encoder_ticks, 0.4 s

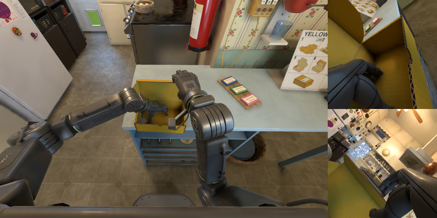R joints 12 -6 -28 145 -15 -82 1, 470 -45 1035, 64 9 -76, 73 25 64, 39, tips 13 13 104, 18 65 105, 4 65 105, -11 66 102, -23 67 91. L joints 52 36 -69 105 58 -56 1, 494 30 814, 1 -1 -100, -48 88 -2, 77, tips 12 5 104, 18 -84 105, 4 -85 105, -10 -86 102, -23 -84 88. Torso joints 681. Base. Head 0 52. Camera 145 2 1344, 60 0 -80, 0 -100 0
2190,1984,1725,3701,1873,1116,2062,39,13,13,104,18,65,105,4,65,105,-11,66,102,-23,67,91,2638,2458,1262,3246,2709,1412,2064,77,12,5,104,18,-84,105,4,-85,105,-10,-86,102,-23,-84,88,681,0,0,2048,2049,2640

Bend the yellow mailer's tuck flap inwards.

2190,1984,1724,3701,1873,1114,2062,39,13,13,104,18,65,105,4,65,105,-11,66,102,-23,67,91,2664,2439,1267,3194,2752,1398,2026,71,12,2,105,18,-84,106,4,-79,107,-10,-86,102,-23,-85,88,680,0,0,2048,2049,2640
